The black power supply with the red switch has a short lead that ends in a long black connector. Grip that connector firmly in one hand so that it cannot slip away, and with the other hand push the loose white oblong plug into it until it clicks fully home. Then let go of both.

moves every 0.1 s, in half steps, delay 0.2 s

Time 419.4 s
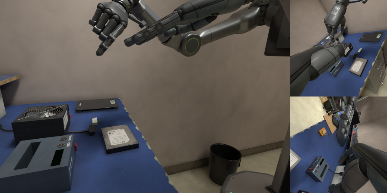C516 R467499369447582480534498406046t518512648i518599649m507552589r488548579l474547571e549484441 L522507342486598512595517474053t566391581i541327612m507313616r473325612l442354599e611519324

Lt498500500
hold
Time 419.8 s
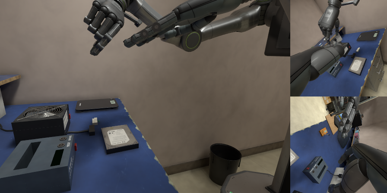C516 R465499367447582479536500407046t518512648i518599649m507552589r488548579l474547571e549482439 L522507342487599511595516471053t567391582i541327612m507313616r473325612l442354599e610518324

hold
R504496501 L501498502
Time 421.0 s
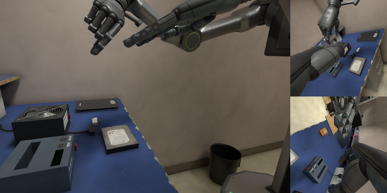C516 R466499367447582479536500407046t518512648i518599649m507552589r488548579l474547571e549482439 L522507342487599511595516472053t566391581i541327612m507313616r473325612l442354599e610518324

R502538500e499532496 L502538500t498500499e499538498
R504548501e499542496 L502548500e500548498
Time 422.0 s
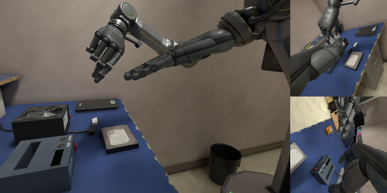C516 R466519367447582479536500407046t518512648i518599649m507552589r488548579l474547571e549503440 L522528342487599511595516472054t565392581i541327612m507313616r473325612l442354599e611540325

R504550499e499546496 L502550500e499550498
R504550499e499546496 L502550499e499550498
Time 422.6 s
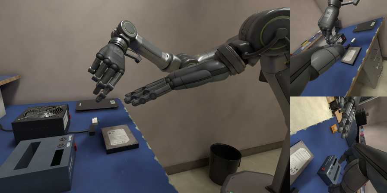C516 R466533367447582479536500407046t518512648i518599649m507552589r488548579l474547571e549517439 L522541342487599511595516472054t565392581i541327612m507313616r473325612l442354599e611553325

R504550501e499546498 L502550500e499552498
R504550501e499546498 L502550500t498500499e499552498
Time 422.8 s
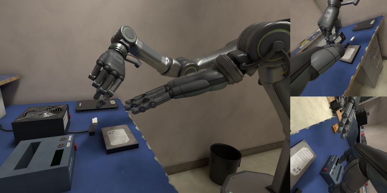C516 R466538367447582479536500407046t518512648i518599649m507552589r488548579l474547571e549521439 L522546342487599511595516472054t567392581i541327612m507313616r473325612l442354599e611558325

R504550501e499546498 L502550500e499552498
R502550500e499546498 L502550500e499552498
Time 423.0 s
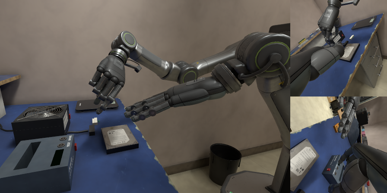C516 R466542367447582479536500407046t518512648i518599649m507552589r488548579l474547571e549526439 L522551342487599511595516472053t568391582i541327612m507313616r473325612l442354599e611562325

R502552500e499548498 L502552499t500501500e500554498
R502550500e499548498 L502550499t502500501e499552498
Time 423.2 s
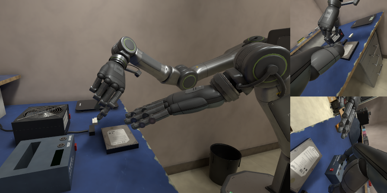C516 R466546367447582479536500407046t518512648i518599649m507552589r488548579l474547571e549528439 L522554342487599511595516472053t566391581i541327612m507313616r473325612l442354599e611565325

R504548501e499548498 L502550500t503500501e499552498
R504544501e497544497 L502544500e497548497
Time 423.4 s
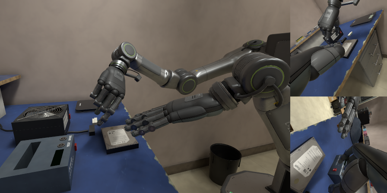C516 R466552367447582479536500407046t518512648i518599649m507552589r488548579l474547571e549535439 L522560342487599511595516472054t565392581i541327612m507313616r473325612l442354599e611572324

R504536501e497538497 L502536500t498500499e495542497
R502524500e497524495 L502524500e495530495
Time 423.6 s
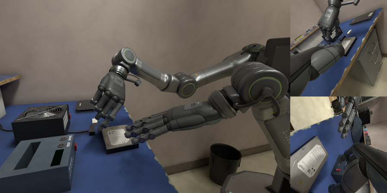C516 R466555367447582479536500407046t518512648i518599649m507552589r488548579l474547571e549538439 L522563342487599511595516472053t567391581i541327612m507313616r473325612l442354599e611574324

hold
L504504501t500500501
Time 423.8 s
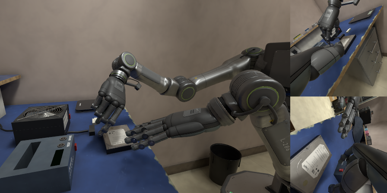C516 R466559367447582479536500407046t518512648i518599649m507552589r488548579l474547571e549543439 L522567342487599511595516472053t567391581i541327612m507313616r473325612l442354599e610579324

R504500501 Lt502500501
Lt503500501
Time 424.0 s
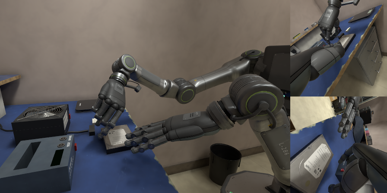C516 R465560367446582479536500407046t518512648i518599649m507552589r488548579l474547571e549544439 L522568342487599511595516472053t565391580i541327612m507313616r473325612l442354599e610580324

hold
Lt498500499
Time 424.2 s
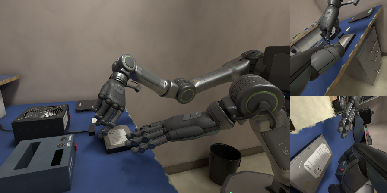C516 R466560367446582479536500407046t518512648i518599649m507552589r488548579l474547571e549544439 L522568342487599511595516472053t566391581i541327612m507313616r473325612l442354599e610580324

hold
R502508500 Lt498500499
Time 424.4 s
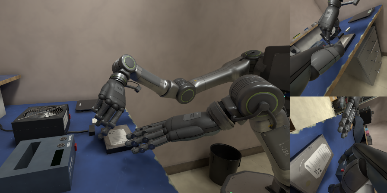C516 R466560367447582479536500407046t518512648i518599649m507552589r488548579l474547571e549544439 L522569342487599511595516472053t568391582i541327612m507313616r473325612l442354599e610580324

R501520502
R501532504 Lt502500501
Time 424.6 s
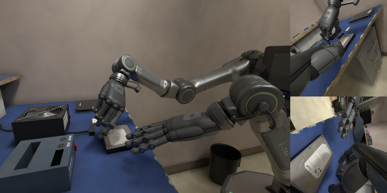C516 R466561367447582479536500407046t518512648i518599649m507552589r488548579l474547571e549544439 L522569342487599511595516472053t565391581i541327612m507313616r473325612l442354599e610580324

R503536507 Lt503500501
R509530506
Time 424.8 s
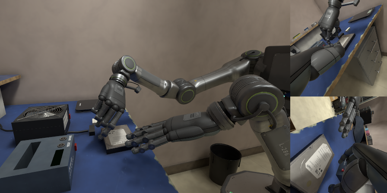C516 R465563367447582479536500407046t518512648i518599649m507552589r488548579l474547571e549545440 L522569342487599511595516472053t566391581i541327612m507313616r473325612l442354599e610580324

R519522508 Lt498500500
R528512511
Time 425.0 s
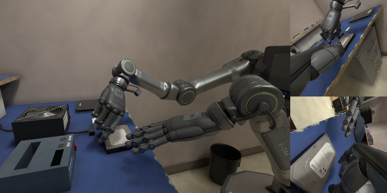C516 R465566368447582479536500407046t518512648i518599649m507552589r488548579l474547571e550547440 L522569342487599511595516472053t568391581i541327612m507313616r473325612l442354599e610580324

R534504512 Lt498500499
R538502515
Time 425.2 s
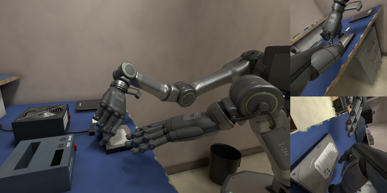C516 R467568368446582479536500407046t517512648i518599649m507552589r488548579l474547571e551550441 L522569342487599511595516472053t567391581i541327612m507313616r473325612l442354599e610580324

R539502516t502500500 Lt502500500
R538502515 Lt503500501
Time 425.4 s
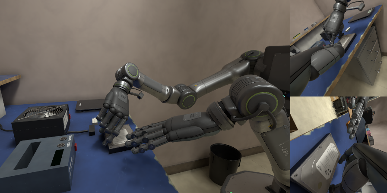C516 R470568369446582479536500407046t516512648i518599649m507552589r488548579l474547571e552554442 L522569342487599511595516472053t565391581i541327612m507313616r473325612l442354599e610580324

R534500514t503500500
R520492509 Lt498501500
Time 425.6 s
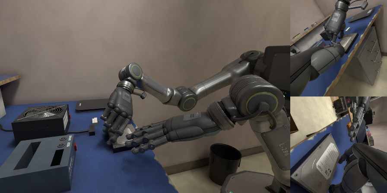C516 R472568370446582479536500407046t516512648i518599649m507552589r488548579l474547571e553556443 L522569342487599511595516472053t566391581i541327612m507313616r473325612l442354599e610580324

R503480503
R486470507
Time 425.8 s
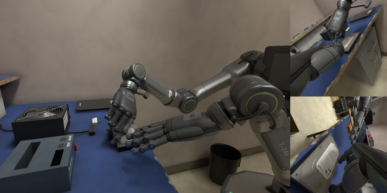C516 R475568371446582479536500407046t517512648i518599649m507552589r488548579l474547571e554559445 L522569342487599511595516472053t568391582i541327612m507313616r473325612l442354599e610580324

R474464516 Lt500500499
R464472539500502500500t499500500 Lt501500500
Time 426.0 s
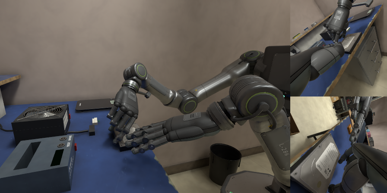C516 R475567372446582479536500407046t519512648i518599649m507552589r488548579l474547571e553557445 L522569342487599511595516472054t565392581i541327612m507313616r473325612l442354599e610580324

R458484558 Lt500499500
R454494573 Lt499500500
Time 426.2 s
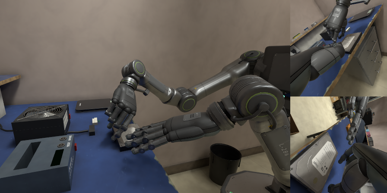C516 R473564373446582479536500407046t519512648i518599649m507552589r488548579l474547571e551554446 L522569342487599511595516472054t566392581i541327612m507313616r473325612l442354599e610580324

R453498577500502500500 Lt499500500
R453498577500504500500
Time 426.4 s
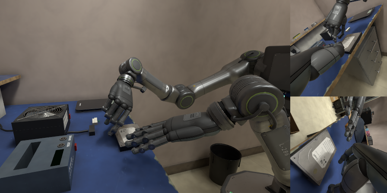C516 R469563378446582480536500407046t518512648i518599649m507552589r488548579l474547571e550552450 L522569342487599511595516472054t566392581i541327612m507313616r473325612l442354599e610580324

R453498577
R455498576
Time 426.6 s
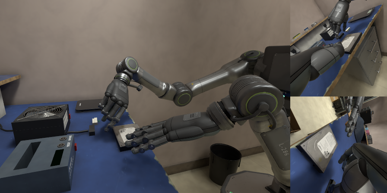C516 R464563385447582480535500406046t518512648i518599649m507552589r488548579l474547571e548549454 L522569342487599511595516472054t565392581i541327612m507313616r473325612l442354599e610580324

R458500572500502502500 Lt501500500
R462498565 Lt502499500
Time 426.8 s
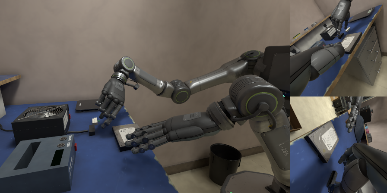C516 R460563392447582480534500406046t518512648i518599649m507552589r488548579l474547571e546546458 L522569342487599511595516472054t565392581i541327612m507313616r473325612l442354599e610580324

R466498558500504502500
R472498547 Lt499500500
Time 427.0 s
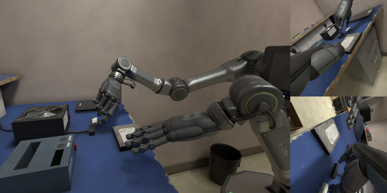C516 R456563398446582480534500406046t518512648i518599649m507552589r488548579l474547571e545544461 L522569342487599511595516472054t565392581i541327612m507313616r473325612l442354599e610580324

R478498540
R486498525
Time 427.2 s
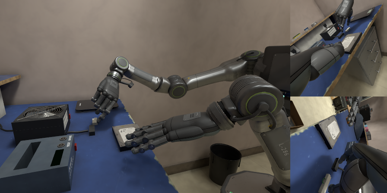C516 R453563403446582481533499406046t518512648i518599649m507552589r488548579l474547571e545542463 L522569342487599511595516472053t567391581i541327612m507313616r473325612l442354599e610580324

Lt501500500
R501496504502500500500 Lt502500500
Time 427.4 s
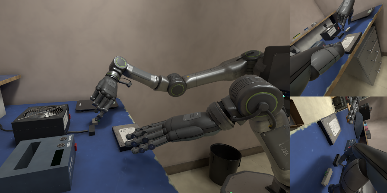C516 R451563406446582481533499405046t518512648i518599649m507552589r488548579l474547571e544540464 L522569342487599511595516472053t565391581i541327612m507313616r473325612l442354599e610580324

Lt503500501
hold
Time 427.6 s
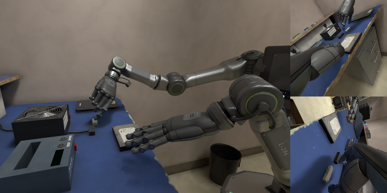C516 R450563407446582481532499405046t518512648i518599649m507552589r488548579l474547571e544540464 L522569342487599511595516472054t565391581i541327612m507313616r473325612l442354599e610580324

Lt498500500
R502500499 Lt497500499
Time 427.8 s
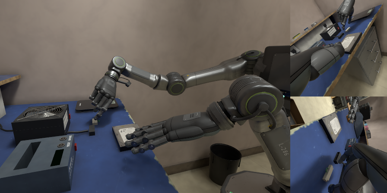C516 R450563408446582481532500405046t518512648i518599649m507552589r488548579l474547571e544539464 L522569342487599511595516472054t568392582i541327612m507313616r473325612l442354599e610580324

R502504499 Lt498500499
R504508501
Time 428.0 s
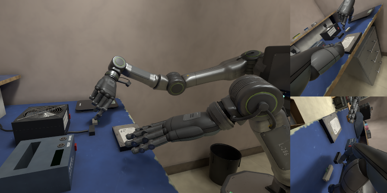C516 R450563408446582481532500405046t518512648i518599649m507552589r488548579l474547571e544539464 L522569342487599511595516472053t566391581i541327612m507313616r473325612l442354599e610580324

R504508501
R504508501
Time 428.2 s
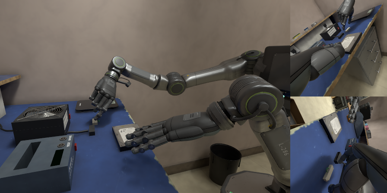C516 R450564408446582481532500405046t518512648i518599649m507552589r488548579l474547571e544540464 L522569342487599511595516472054t565392581i541327612m507313616r473325612l442354599e610580324

R504508501
R504508501
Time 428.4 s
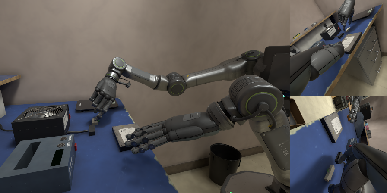C516 R450565408446582481532500405046t518512648i518599649m507552589r488548579l474547571e544540464 L522569342487599511595516472054t566392581i541327612m507313616r473325612l442354599e610580324

R504508501
R502508500
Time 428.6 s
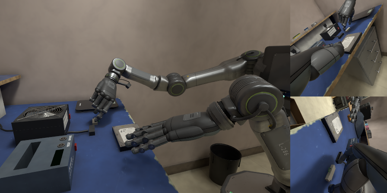C516 R450566408446582481533500405046t518512648i518599649m507552589r488548579l474547571e544541464 L522569342487599511595516472053t566391581i541327612m507313616r473325612l442354599e610580324

R504510501
R504512499
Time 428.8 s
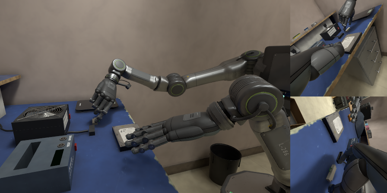C516 R450567408446582481533500405046t518512648i518599649m507552589r488548579l474547571e544541464 L522569342487599511595516472053t566391581i541327612m507313616r473325612l442354599e610580324

R504512499 Lt501500500
R502510499 Lt502500501
